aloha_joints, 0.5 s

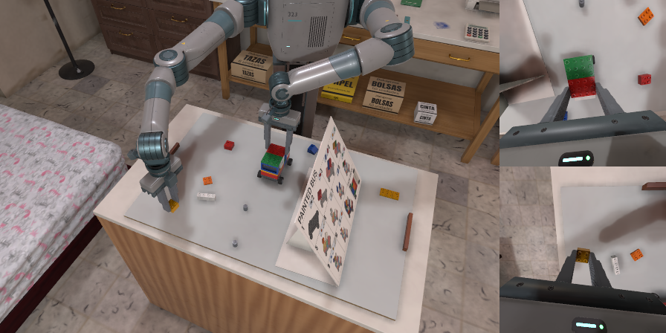R joints 87 36 -89 42 -91 87 127, 778 -458 953, 0 0 -100, -86 51 0, 30. L joints 103 0 -110 90 -76 71 64, 551 -114 978, 1 0 -100, -38 -93 0, 63. Torso joints 737. Base. Camera 1431 -167 1876, -66 -4 -75, -3 100 -2
[1.805, -0.008, -1.914, 1.571, -1.335, 1.231, 1.111, 0.49, 1.513, 0.623, -1.560, 0.736, -1.587, 1.517, 2.214, 0.24, 0.737, 0.000, 0.000, 0.000]

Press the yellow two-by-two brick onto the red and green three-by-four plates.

[1.808, -0.009, -1.913, 1.573, -1.327, 1.239, 1.111, 0.61, 1.518, 0.650, -1.560, 0.825, -1.588, 1.523, 2.224, 0.00, 0.737, 0.000, 0.000, 0.000]
